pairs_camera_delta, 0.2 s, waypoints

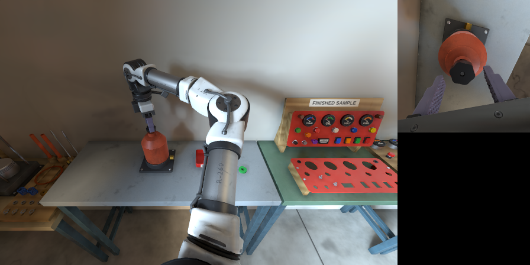R -208 -33 667, 1 78 62, 45 55 -70, 62. Base. Camera 1475, 0 -78 -63

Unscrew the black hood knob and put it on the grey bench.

position x=+1 y=+10 z=+10 rotation rx=+0.0 ry=-1.9 rz=-1.6 | base forward=+0 left=+0 turn_left=+0.0
